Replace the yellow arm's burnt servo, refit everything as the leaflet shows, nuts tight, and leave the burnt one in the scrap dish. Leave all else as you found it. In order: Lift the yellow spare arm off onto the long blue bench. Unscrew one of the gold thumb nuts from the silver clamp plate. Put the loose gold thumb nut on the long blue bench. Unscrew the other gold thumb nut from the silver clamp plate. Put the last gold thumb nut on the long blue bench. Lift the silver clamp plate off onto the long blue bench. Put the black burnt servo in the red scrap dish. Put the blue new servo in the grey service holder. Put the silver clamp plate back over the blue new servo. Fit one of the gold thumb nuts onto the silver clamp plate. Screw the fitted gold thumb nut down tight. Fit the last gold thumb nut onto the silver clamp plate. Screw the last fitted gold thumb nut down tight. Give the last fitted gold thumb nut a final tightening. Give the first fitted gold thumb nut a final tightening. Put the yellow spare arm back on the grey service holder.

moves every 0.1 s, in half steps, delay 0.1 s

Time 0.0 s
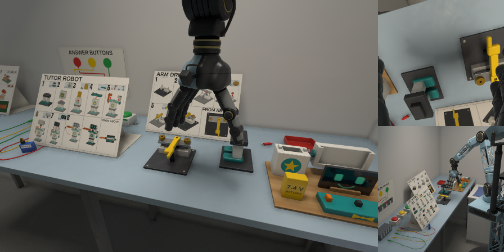C524 R510546352500600500416500554152t500408676i530590678m500590678r470590678e460401281

hold
Ri500503499r500503499
Ri500513494r500513494
Ri500520490r500520490
Ri500527483r500527483
Ri500521485r500521485
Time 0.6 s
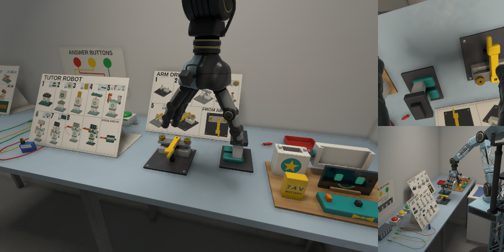C524 R510546353500600500416500554152t500408676i530606671m500590678r470606671e460401281

Ri500513490r500513490
Ri500507494r500507494
hold
Ri500501499r500501499
R498500502t500504500m500497500
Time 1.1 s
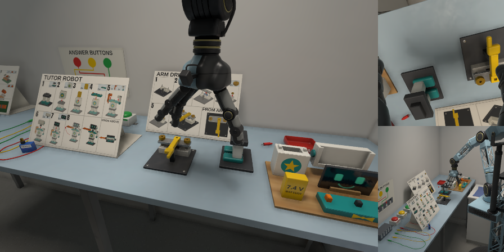C524 R510546353500600500416500554152t500407676i530625657m500590678r470625657e460401281

R493498505500498500500t500507500m500493500
R491498509500496500500t500510500m500490500
R489498509500494500500t500510499m500490499
R489500509500494500500t500509499m500490499
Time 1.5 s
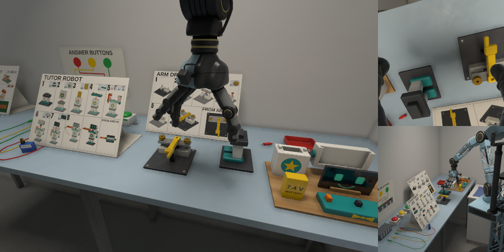C524 R509546354500600500414500552141t500416676i530625657m500581679r470625657e460401282

R491500507500496500500t500508500m500490500
R489498509500496500500t500507500m500490500
R484498512500494500500t500506500m500490500
R482496516500492500500t500507500m500489500
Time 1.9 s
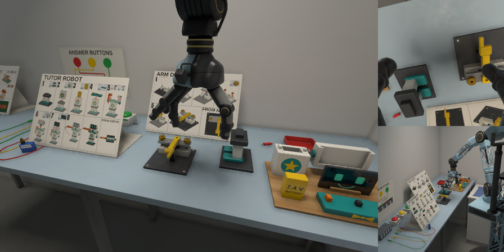C524 R506546356500600500413500549118t500426676i530625657m500568678r470625657e460400282

R482498516500490500500t500507500m500495500
R480498515500490500500t500508499m500495500
R480498517500492500500t500509500
R480496517500492500500t500501500i500499501m500492500r500499501
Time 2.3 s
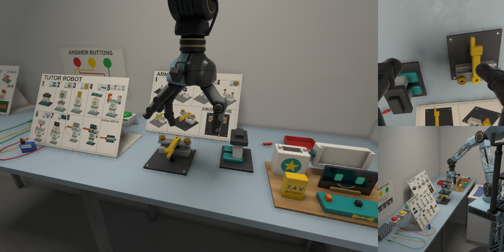C524 R502546359500600500409500542102t500434676i530625657m500559678r470625657e459400284

R480496515500492500500t500513501i500495505m500473498r500495505
R482498514500492500500t500499500i500500499m500501500r500500499
R482498516500492500500t500502499i500501499r500501499
R482498516500492500500t500503499i500504496m500510500r500504496
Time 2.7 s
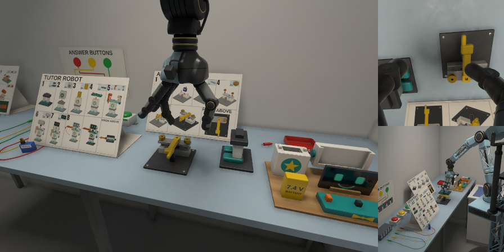C524 R498545362500600500407500537086t500440677i530621660m500549678r470621660e458400285

R480498515500490500500t500501500i500503497m500505500r500503497
R482498514500492500500i500504496m500503500r500504496
R484498514500492500500t500499500i500503497r500503497
R487498510
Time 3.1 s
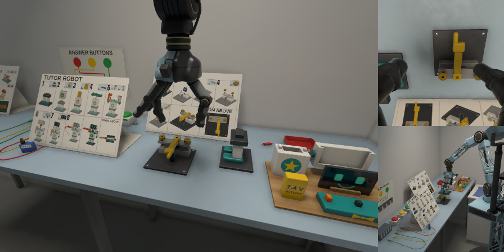C524 R494545366500600500405500531094t500440676i530621660m500557678r470621660e457400286

R489498509500496500500
R491498507500496500500i500503497r500503497
R493498507502496500500
R491498507502496502500
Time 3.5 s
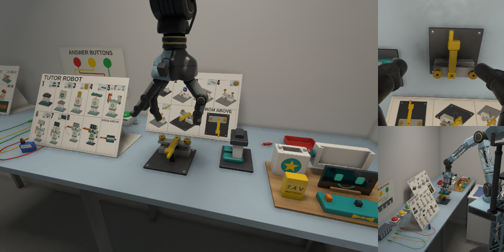C524 R492544368501600500404501528094t500440676i530620661m500558678r470620661e456400287

R491500507500496502500i500503497r500503497
R493500505
Ri500503497r500503497
Ri500503497r500503497
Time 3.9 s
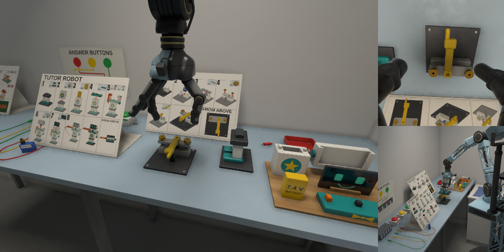C524 R490544369500600500403500526094t500440676i530618663m500558678r470618663e456400287

Ri500503497r500503497
Ri500508493m500499500r500508493
R500506500t500503500m500496500
R500514502t500507500m500493500
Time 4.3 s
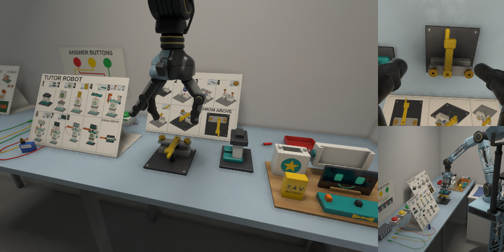C524 R490544369500600500403500526094t500440676i530619662m500557678r470619662e456400287

R499520504t500510500m500490500
R499520504t500510500i500503497m500489500r500503497
R499518508t500509500m500489500
R498516516t500510500m500489500
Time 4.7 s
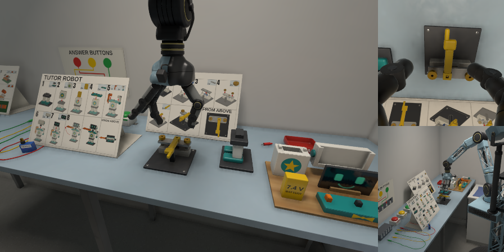C524 R490548370499600500403500526073t500450676i530622660m500546678r470622660e458402289

R497516526t500511500m500488500
R495514534502500502500t500512500m500488500
R495514536t500512500m500489500
R494516533t500511500m500495500
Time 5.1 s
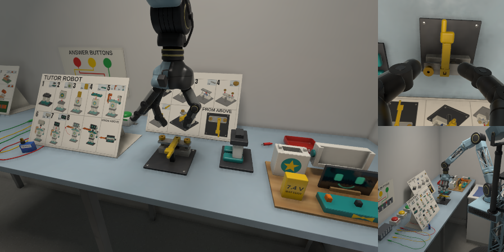C524 R490551375499600500403499526050t500461676i530621660m500534678r470621660e461405293

R494522527t500505500m500496500
R496532518
R498538512502498502500t500505498i500502498m500489497r500502498
R499538510t500502500i500504496m500499500r500504496
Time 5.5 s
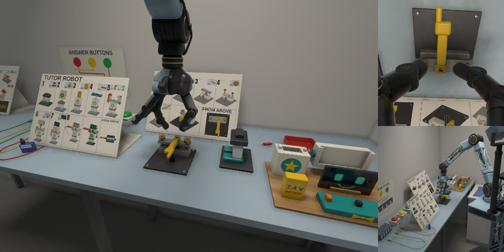C524 R488557381498600500403498526034t500469676i530621661m500526678r470621660e464409299

R499534508500500500500
R499530506i500503497r500503497
R500526502i500503497r500503497
R500522500m500501500
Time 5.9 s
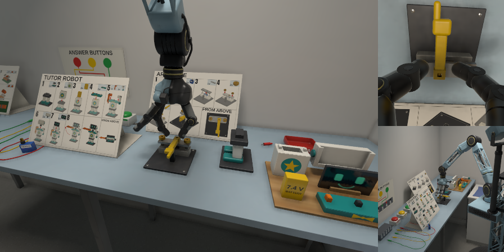C524 R488564382498600500403498525031t500471676i530619662m500525678r470619662e467413303

R500520500i500503497m500501500r500503497
R500518500i500503497r500503497
R500516498i500503497r500503497
R500514500i500503497r500503497
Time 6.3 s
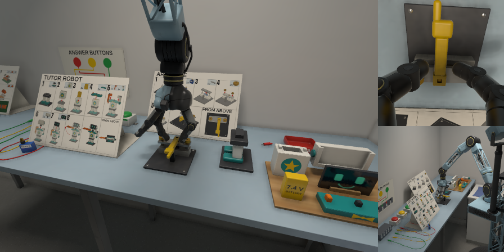C524 R488569382498600500403498525032t500471676i530617664m500526678r470617664e469415305

R500512500i500504496r500504496
R500512500
R500508500i500506495r500506495
hold
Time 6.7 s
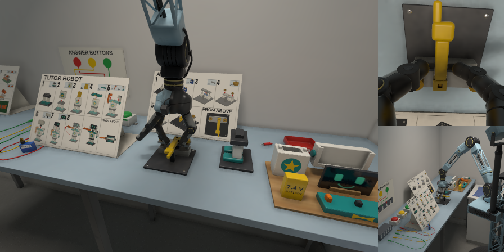C524 R488571382498600500403498525032t500471676i530615665m500526678r470615665e470416307

hold
Rt500501500i500508493r500507493
Rt500504500i500507494m500496500
Rt500507500m500493500
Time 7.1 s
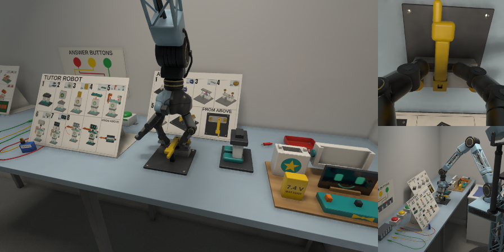C524 R488572382498600500403498525032t500471676i530619662m500526678r470618663e470417307

Rt500510500m500490500
Rt500502499i500501499m500498499
Rt500506498i500498502m500492497r500504497
Rt500501500i500500499m500499500r500506495
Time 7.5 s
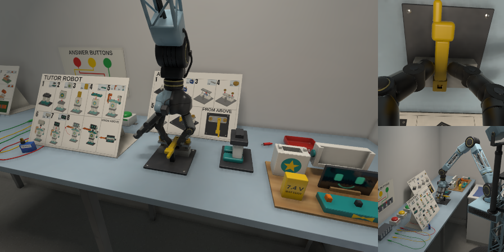C524 R488572382498600500403498525017t500479676i530624657m500519678r470619662e470417307

Rt500505499i500499501m500493499r500504497
Rt500509497i500496504m500487495r500497502
Rt500511496i500493505m500483493r500492507
Ri500491507r500492506
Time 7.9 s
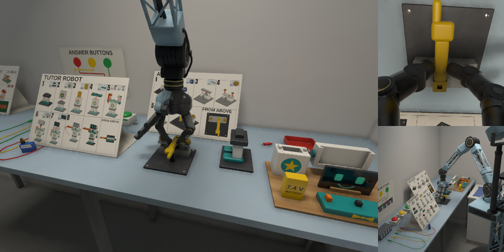C524 R488572382498600500403498525013t500480675i530620661m500517677r470620661e470417307

Ri500492506r500492506
Ri500492505r500492506
Ri500492505r500492505
Ri500492505r500492505
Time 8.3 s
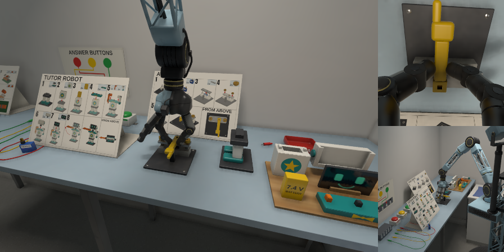C524 R488572382498600500403498525013t500481675i530609669m500517677r470611668e470417307

Ri500492505
Rr500494503
hold
Ri500499500r500495502
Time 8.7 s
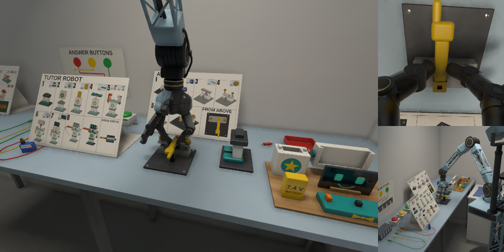C524 R488572382498600500403498525013t500481675i530600674m500517677r470602673e470417307

R500494500r500495502
R500486500i500499500r500495502
R500480500i500497501
R500478500
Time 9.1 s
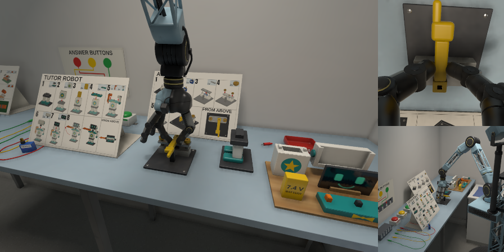C524 R488570382498600500403498525013t500481675i530599675m500517677r470596675e470416306

R500476500i500496501
R500474498
R500480498
R500490500
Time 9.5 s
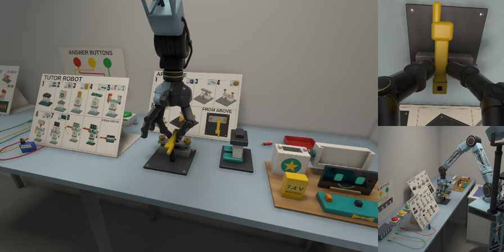C524 R488565382498600501403498525013t500481675i530594676m500517677r470595676e468413304

hold
hold
R500498498
R507486491500506502500
R519474480498514502500
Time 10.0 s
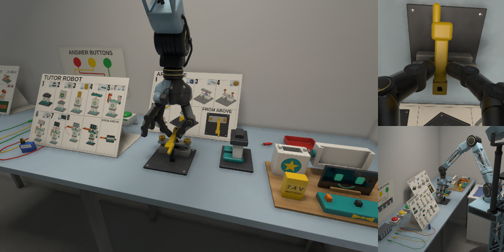C524 R488564382498600500403498525013t500481675i530594676m500516677r470595676e467413303

R540474461494526501500
R558486441492540503500
R572494427491548507500
R575498421489550507500
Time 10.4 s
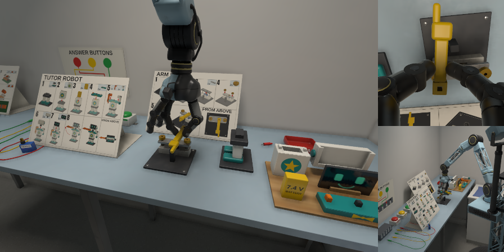C524 R494560376497600498408498539013t500481675i530594676m500516677r470595676e467410299

R575500421489550507500
R575502423491550509500
R577508422493550509500
R575522425493548509500
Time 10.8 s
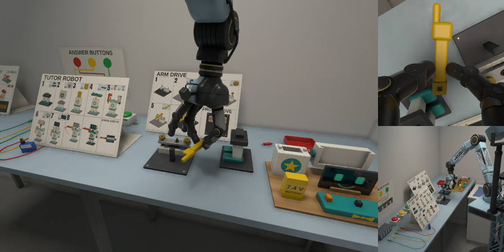C524 R512559358489599494432497573013t500481675i530594676m500516677r470595676e472411292

R556550443493538507500
R540576461495526505500
R521588481498514502500
R505584493
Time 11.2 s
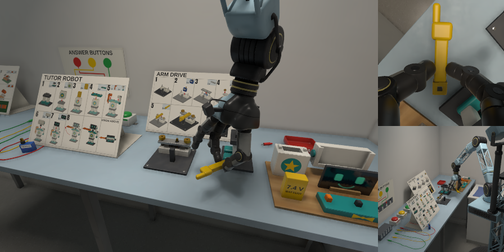C524 R524569345481598494456497590013t500481675i530594676m500516677r470595676e482418290

R498564500
R498542502
R500526500
R500518500
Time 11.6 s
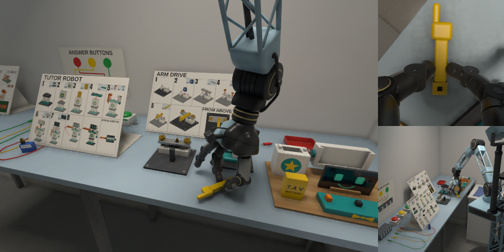C524 R525583344481598494458497591013t500481675i530594676m500516677r470595676e489426294

R500510500
hold
hold
Rt500505498m500492497
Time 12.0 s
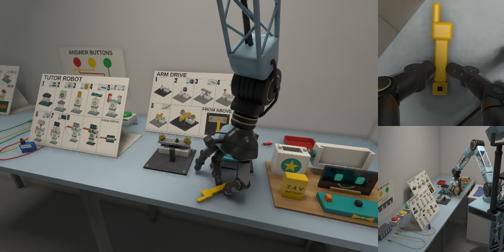C524 R525586344481598494458498591012t500481675i530594676m500517677r470595676e489427295

Rt500499500m500499500
Rm500501500
Rt500499500
Rt500499500m500500499
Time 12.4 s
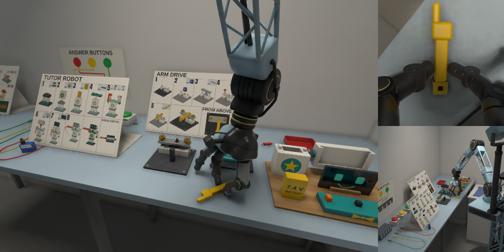C524 R525586344481598494458498591015t500480675i530594676m500519678r470595676e489427295

Rt500498500i500502499m500501499r500502499
Rt500493501i500504498m500504500r500504498
Rt500488501i500514493m500509500r500515492
Rt500487501i500522488r500520488
